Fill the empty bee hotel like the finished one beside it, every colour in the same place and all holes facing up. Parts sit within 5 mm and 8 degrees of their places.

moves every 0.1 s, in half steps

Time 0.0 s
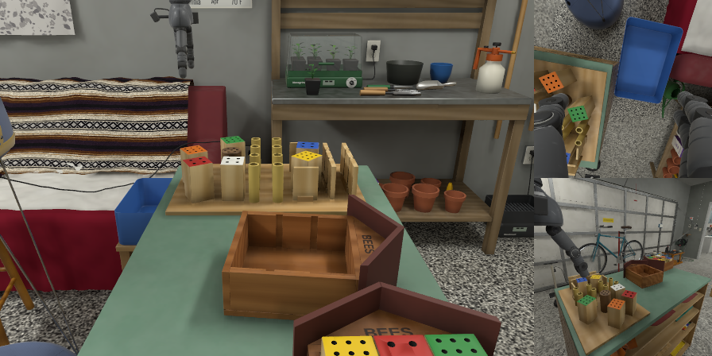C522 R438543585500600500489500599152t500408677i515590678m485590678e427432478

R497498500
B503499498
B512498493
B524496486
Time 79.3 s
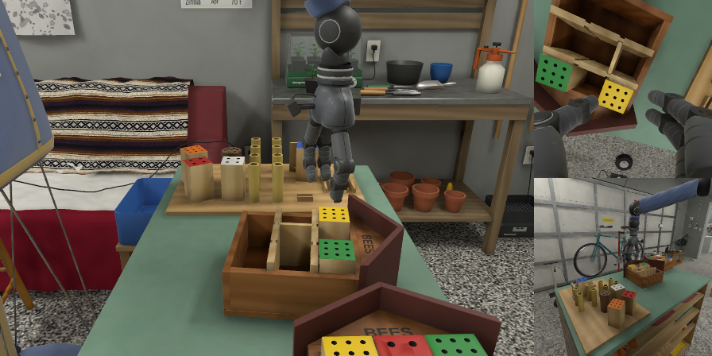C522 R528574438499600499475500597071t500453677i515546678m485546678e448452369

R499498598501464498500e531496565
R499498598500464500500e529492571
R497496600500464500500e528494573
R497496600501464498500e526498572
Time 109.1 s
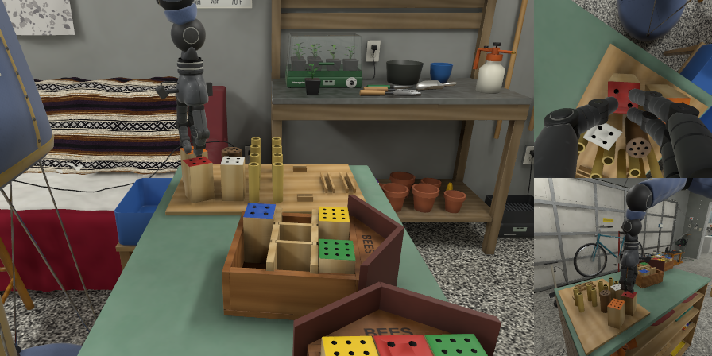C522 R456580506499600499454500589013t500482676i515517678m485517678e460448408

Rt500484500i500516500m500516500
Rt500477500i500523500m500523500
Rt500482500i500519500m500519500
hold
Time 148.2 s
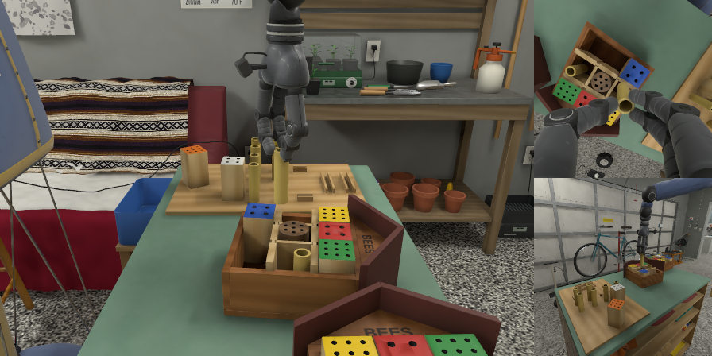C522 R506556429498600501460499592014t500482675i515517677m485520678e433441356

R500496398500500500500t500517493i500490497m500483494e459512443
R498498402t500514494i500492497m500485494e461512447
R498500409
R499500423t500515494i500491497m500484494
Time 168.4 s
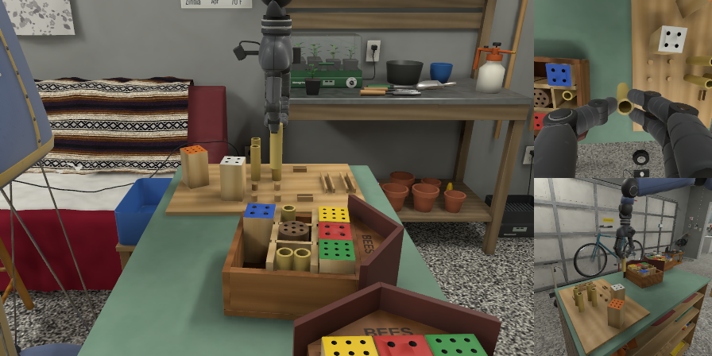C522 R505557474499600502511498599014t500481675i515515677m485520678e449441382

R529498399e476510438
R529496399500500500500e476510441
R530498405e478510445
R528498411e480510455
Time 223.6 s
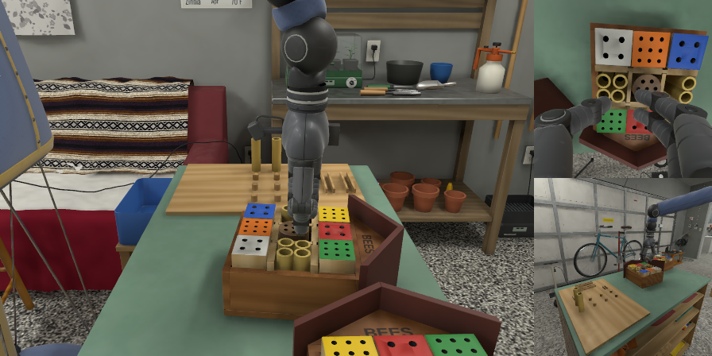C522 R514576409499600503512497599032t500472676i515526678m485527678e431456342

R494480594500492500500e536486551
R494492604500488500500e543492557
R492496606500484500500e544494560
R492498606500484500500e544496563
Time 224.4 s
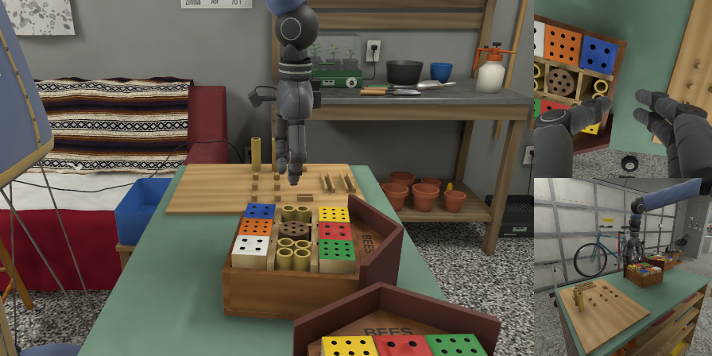C522 R512573453498600501489499599032t500472676i515526678m485527678e448451370

R494498607501482498500e536500575
R494498607501482498500e534500578
R492498606500482500500e533500582
R492496606500482500500e530502583
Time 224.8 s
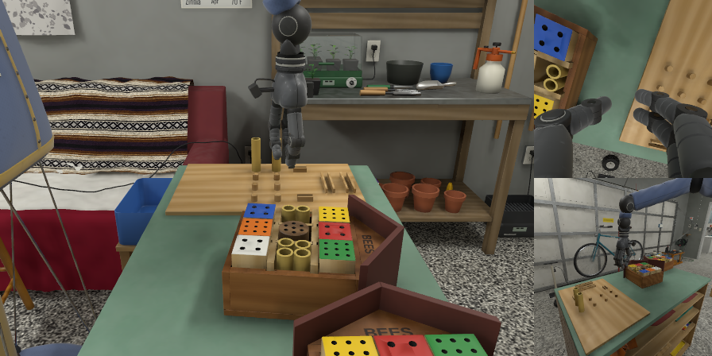C522 R511574475498600501476499597032t500472676i515526678m485527678e455449388

R492496606501482498500e526502584
R492498606500480497500
R492498606498480499500
R492496606500482500500
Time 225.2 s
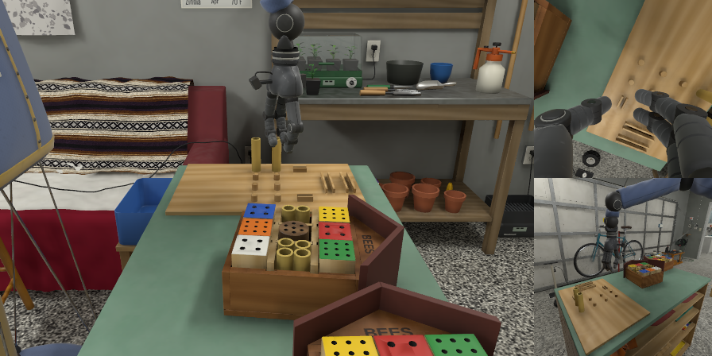C522 R510573498499600500462500592032t500472676i515526678m485527678e460449408

R492498606501482498500e515504591
R492498606501482498500e511502596
R492496606500482500500e507504597
R492498606500482500500
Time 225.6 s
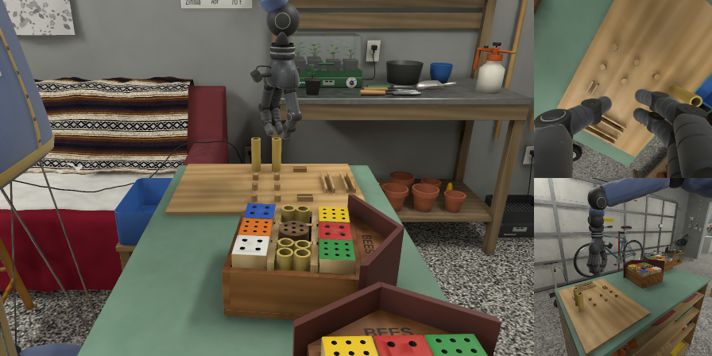C522 R509573521498600499450500586032t500472676i515526678m485527678e463449429

R492498606500482497500
R494502604500484497500
R493506601501486498500e497518597
R493518586501492498500e497522581
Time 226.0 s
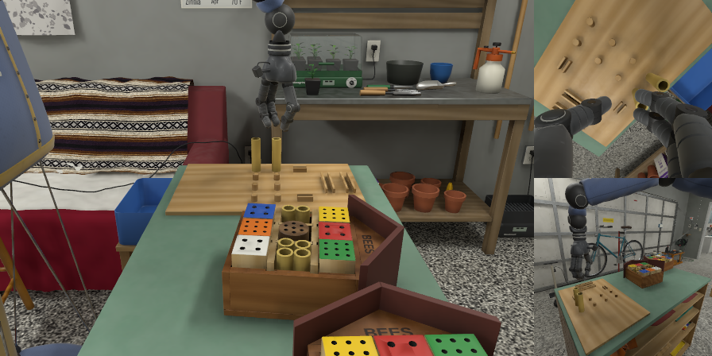C522 R508574541499600499440500580032t500472676i515526678m485527678e462451450

R494526563501496498500
R496528536
R498522514
R497510503
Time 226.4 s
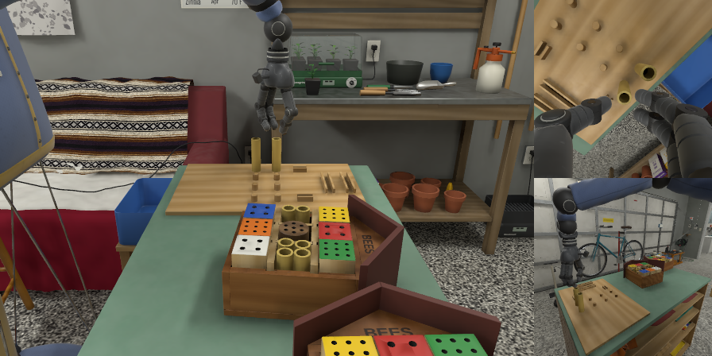C522 R507580553499600499438500578032t500472676i515526678m485527678e463456459

R497500500
hold
hold
hold
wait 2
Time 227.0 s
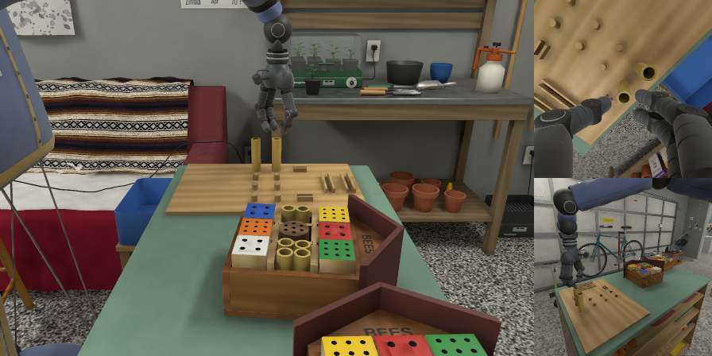C522 R507581553499600500438500578032t500472676i515526678m485527678e463456458

R498500499
hold
R497498500
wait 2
R497504500
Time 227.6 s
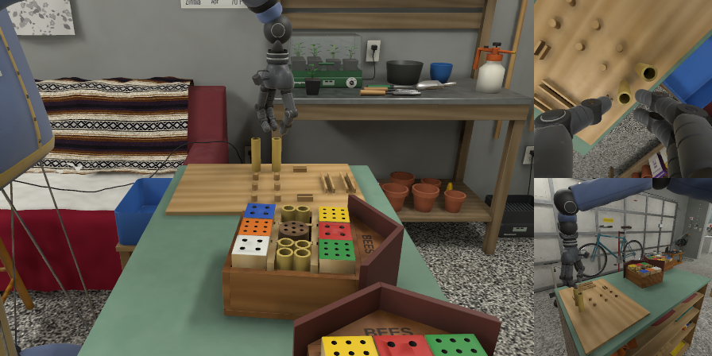C522 R507581552499600500438500578032t500472676i515526678m485527678e463456458

R497514500
R496524502
R497530503
R499526502
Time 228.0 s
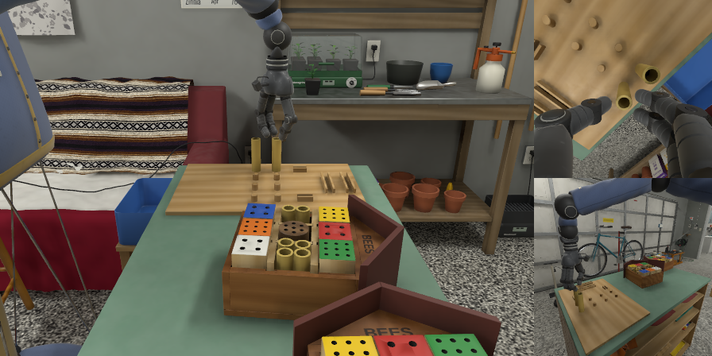C522 R507585553499600500438500578032t500472676i515526678m485527678e464459459

R497518500
R497508500
hold
hold
Rt500503501i500495500m500496500
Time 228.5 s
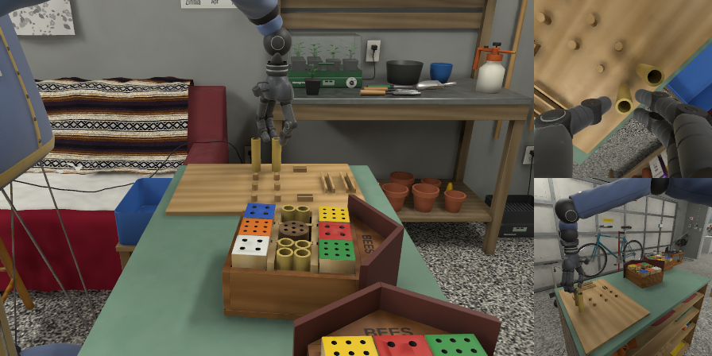C522 R507589553499600500438500578032t500472676i515526678m485527678e465461459

Rt500510501m500495500
Rt500504500i500494500m500495500
Rt500506500i500494500m500495500
Rm500495500
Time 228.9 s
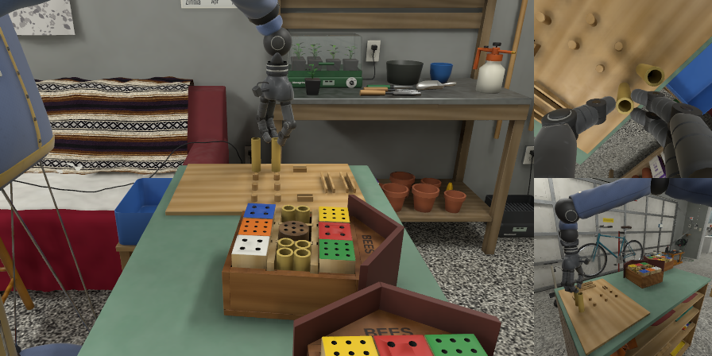C522 R507589553499600500438500578020t500478677i515520678m485521678e465461459

Rt500507497i500496498m500496498
Rt500518492i500488495m500488495
Rt500524489i500483493m500482493
R497496500t500520491i500486494m500483493
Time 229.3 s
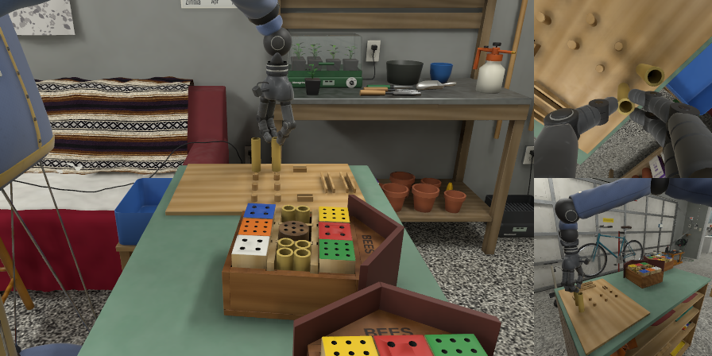C522 R507589553499600500438500578013t500483676i515516677m485520678e465461459

R497488500t500520491i500486494m500481493
R497474500t500519492i500487495
R497452500m500482493
R498432499e485460503
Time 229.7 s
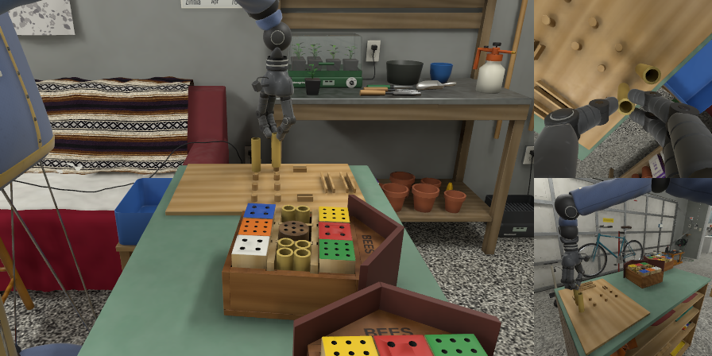C522 R507585552500600500438500578013t500483676i515516677m485520678e464458458

R498410490500496500500t500518492i500488496m500483494
R498402477500490500500
R499408452499486502500t500517493
R499424429499482502500
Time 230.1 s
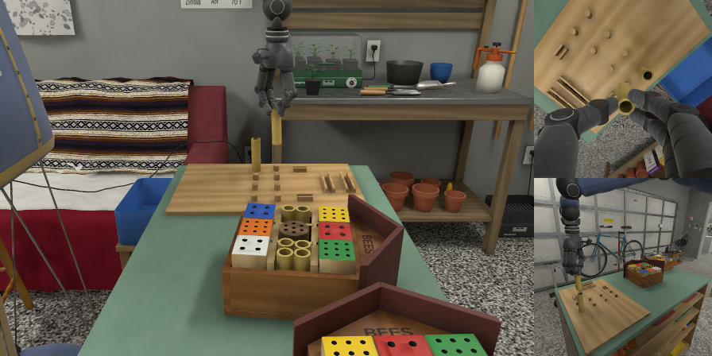C522 R507564547500600499433500574013t500483676i515516677m485520678e459445452

R502448410499480502500i500489496m500484494e484454426
R503472400499480502500t500516493e487466419
R502486395499480502500e492478413
R502494395500478503500e492484413
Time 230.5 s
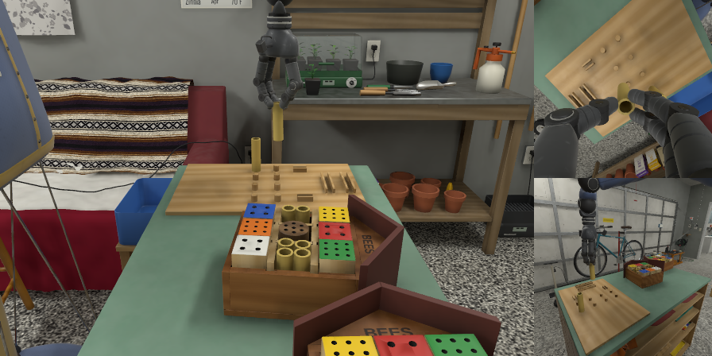C522 R508557526500600500423500563013t500482676i515516677m485520678e456436433

R501498393500478503500i500490496e490486416
R502498395499480502500e487488419
R502496395499480502500e484488419
R501498396499480502500e482490422
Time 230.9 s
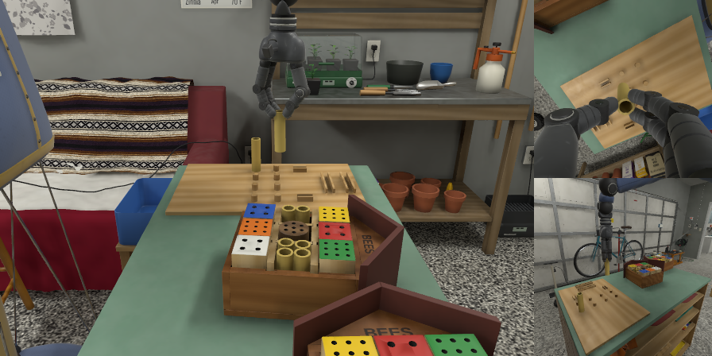C522 R509557505499600500414499552013t500482676i515516677m485520678e452432414

R501498393499480502500e479490425
R502496395499478502500e476490425
R502498395499478502500e477492428
R501498396499480502500e477500428
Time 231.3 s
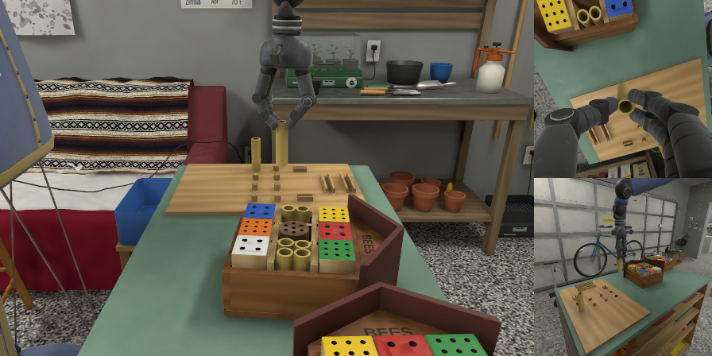C522 R509557478497600500406498535013t500482676i515516677m485520678e447430397

R502496395498480499500e483520415
R502498395498480499500e483524415
R502498395499480502500e479516425
R501498396499480502500e480528424
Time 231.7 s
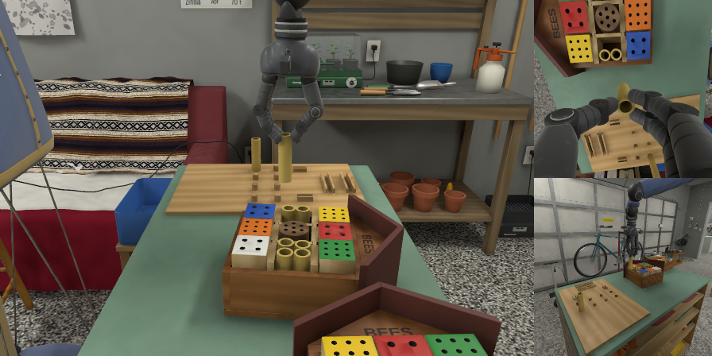C522 R510557458498600500403498523013t500482676i515516677m485520678e441432378

R500498403497484500500e481530426
R502502410497490500500e481520442
R501502428499494502500e482510459
R498506446e488510471
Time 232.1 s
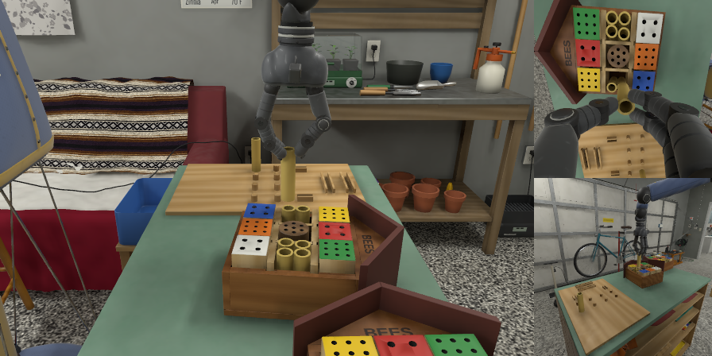C522 R511558437497600499401497512013t500482676i515516677m485520678e436436364

R499512470
R499516492
R499512502
R499502502498500499500
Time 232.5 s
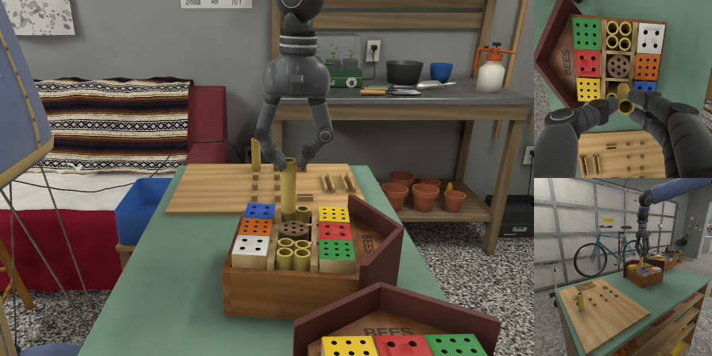C522 R511561431496600499401497512013t500482676i515516677m485520678e435438362

hold
hold
hold
hold
hold
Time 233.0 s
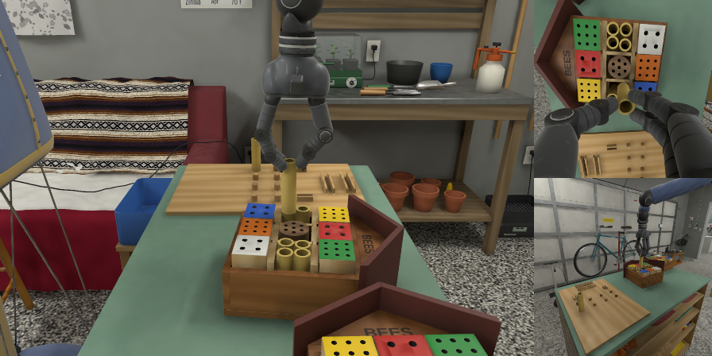C522 R511561431497600499401497512013t500482676i515516677m485520678e435438362

R498496506
hold
hold
hold
R496502502
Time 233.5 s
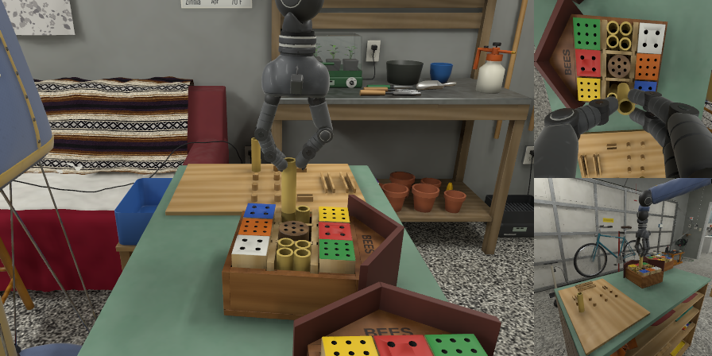C522 R511561431497600499401497512013t500482676i515516677m485520678e435438362

R497508503
R497510503
R499510504
R503508505
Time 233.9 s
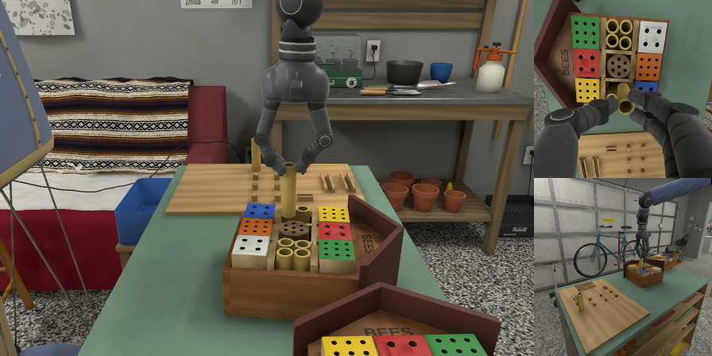C522 R511563431497600499401497512013t500482676i515516677m485520678e436440362

R508508509
R505510507
R499514504
R496522502e513530490
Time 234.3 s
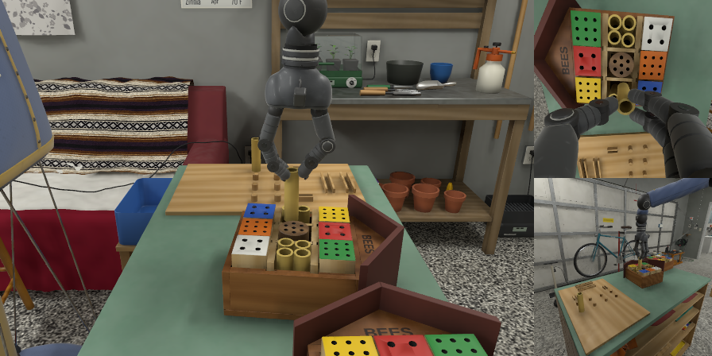C522 R512566432497600499401497512013t500482676i515516677m485520678e438441363

R494530500e517548480
R493540499502500501500e517550480
R493546499
R496544502
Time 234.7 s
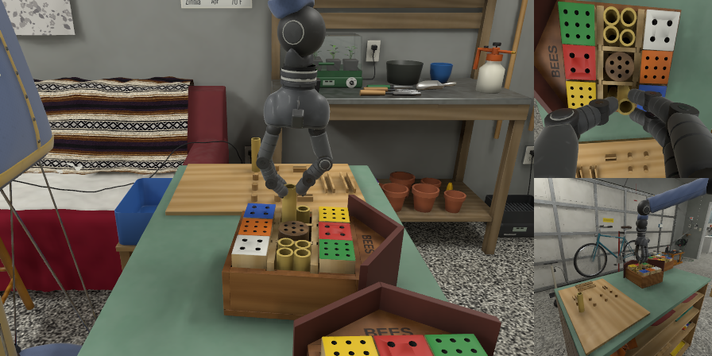C522 R511575432496600499401496512013t500482676i515516677m485520678e441450360

R495540503
R496530502
R497520503
R499508502
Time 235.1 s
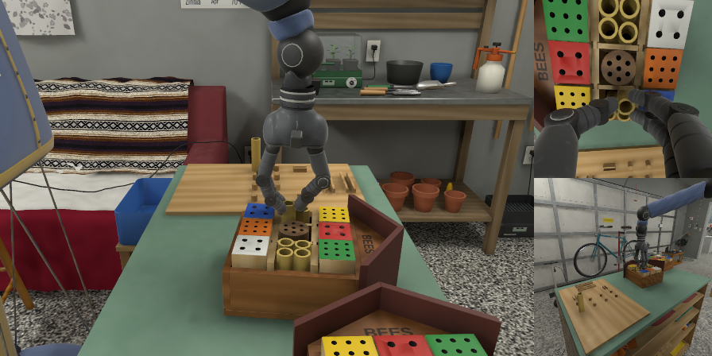C522 R511583432496600499401496512013t500482676i515516677m485520678e443454359

hold
hold
R497496503
Rt500511495i500493497m500487495
Rt500504499i500498500m500496499
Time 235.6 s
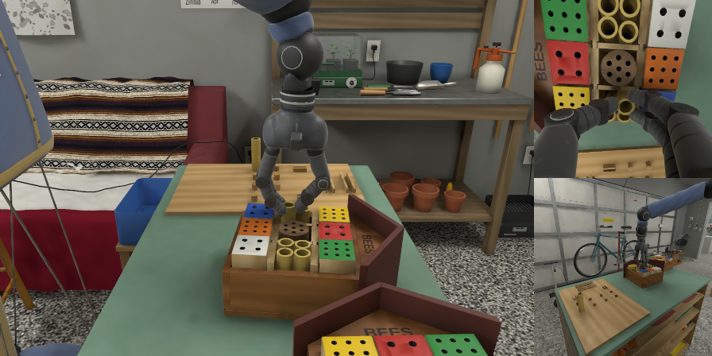C522 R511583432496600499401496512014t500482676i515516677m485520678e443454359

Rt500499500i500501500m500501500
Rt500498500i500502500m500502500
Rt500497500i500503500m500503500
Rt500497500i500504500m500504500
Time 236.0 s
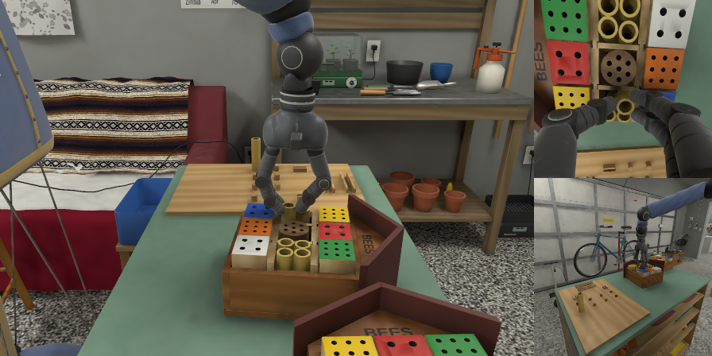C522 R511583432496600499401496512019t500479676i515519678m485523678e443454359

Rt500493500i500508500m500506500
Rm500503500
Rm500501500
hold
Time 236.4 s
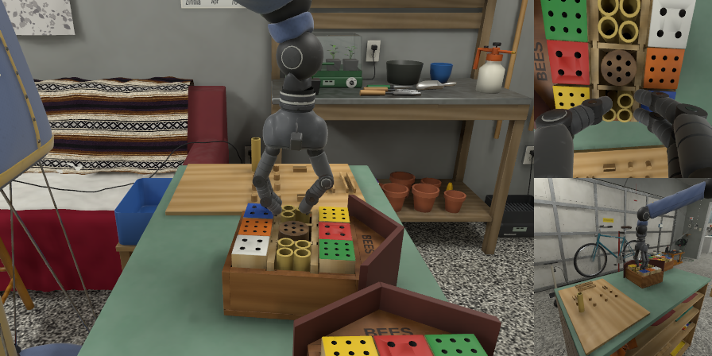C522 R511583432496600499401496512031t500473676i515525678m485527678e443454359

hold
R497488503
R497476503
R496462515
R493452533e500476518
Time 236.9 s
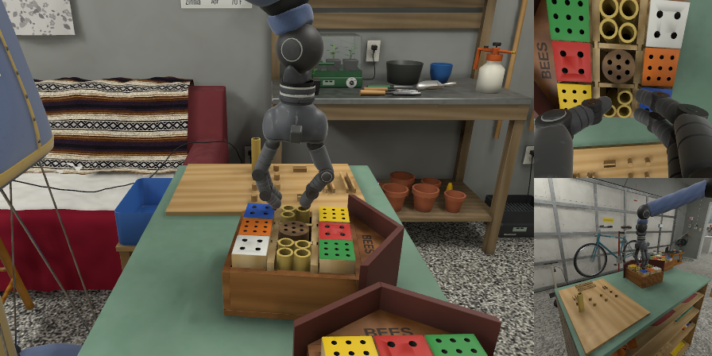C522 R511579433496600499401496512032t500472676i515526678m485527678e442452359

R489460563e512478539
R484478588e526488553
R483492601e534498560
R484494604e534502560
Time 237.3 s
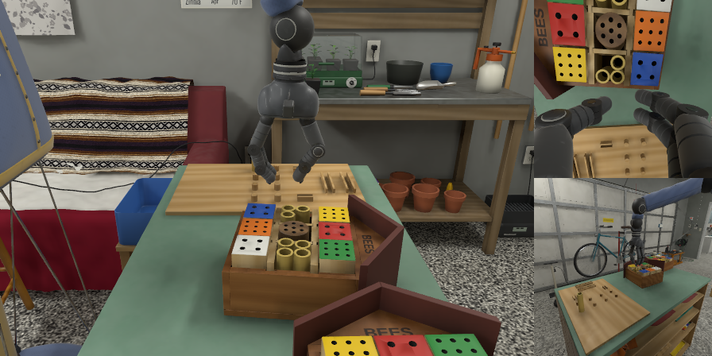C522 R508574450497600499401497511032t500472676i515526678m485527678e447448370

R482498602501500498500e533504564
R481496604
R481496604
R482496605
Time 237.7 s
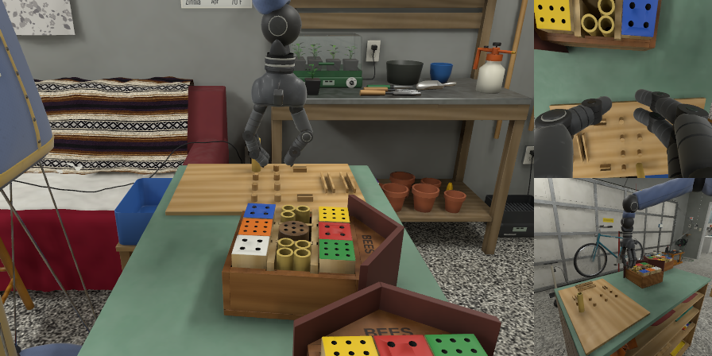C522 R505574472497600499401497512032t500472676i515526678m485527678e453448385

R482498605501500498500e528504576
R482498602
R481496604
R482498602
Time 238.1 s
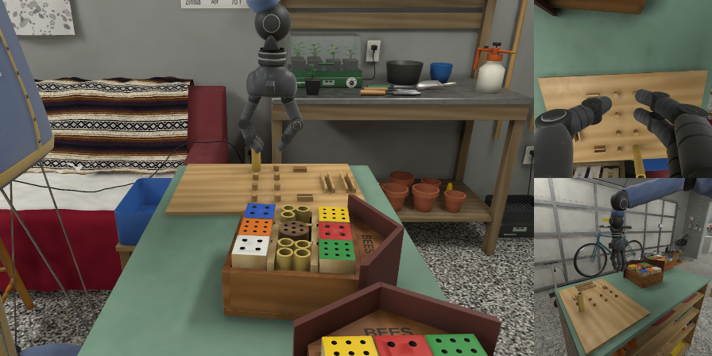C522 R501574494498600499401498512032t500472676i515526678m485527678e459448402

R482498602500500497500e519506586
R481498604e515504588
R482498605e513508587
R482498605e512512586
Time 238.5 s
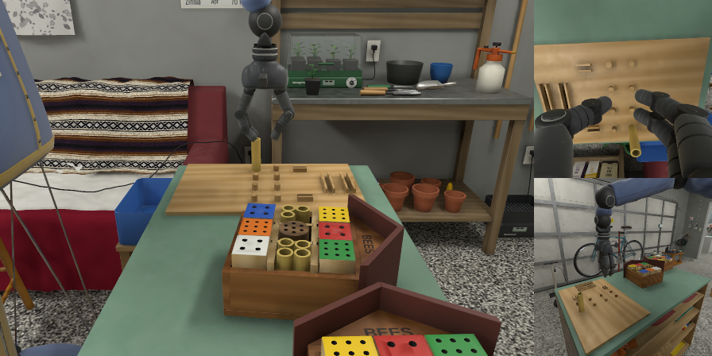C522 R498574514499600499401499512032t500472676i515526678m485527678e462449421

R482498602e509512586
R482498602e505512588
R482500602
R483506598500500497500
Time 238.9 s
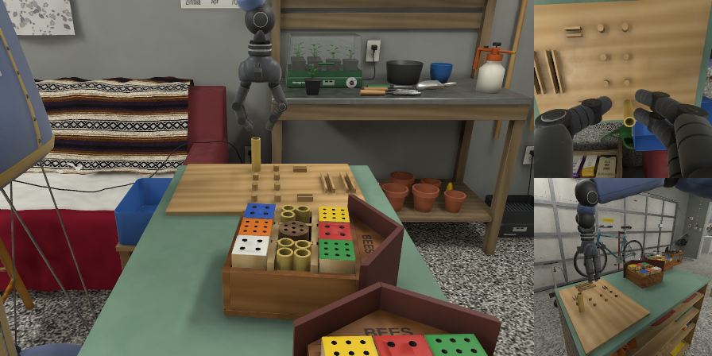C522 R495574539499600499401499512032t500472676i515526678m485527678e463451441

R486518582
R489526563
R493524536
R496518515
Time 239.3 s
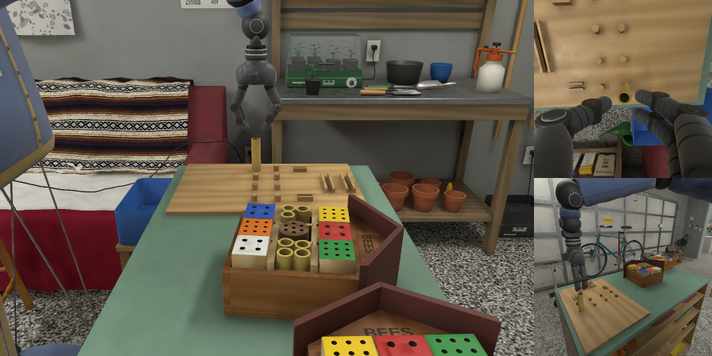C522 R493579553500600498401500512032t500472676i515526678m485527678e463456454

R496510502
hold
R497498500
hold
